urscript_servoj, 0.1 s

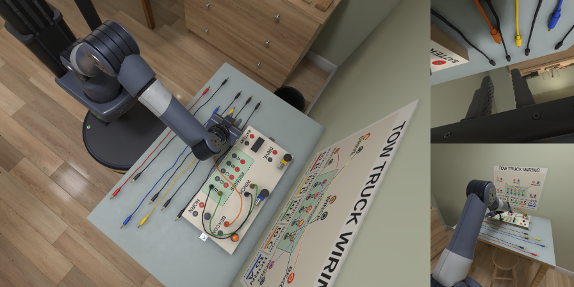R joints 1 51 67 58 75 65, 605 174 78, -1 82 -58, -100 -2 -1, 28. Torso joints 384. Base. Camera 708 -175 831, -13 29 -95, 80 59 7
servoj([0.0169, 0.8884, 1.1746, 1.0073, 1.3144, 1.1292])
rq_move(190)
set_torso([0.384])
set_base([0.000, 0.000, 0.0000])

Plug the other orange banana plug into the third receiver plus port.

servoj([0.0233, 0.9299, 1.1962, 1.0397, 1.2875, 1.0876])
set_base([0.000, 0.000, 0.0003])
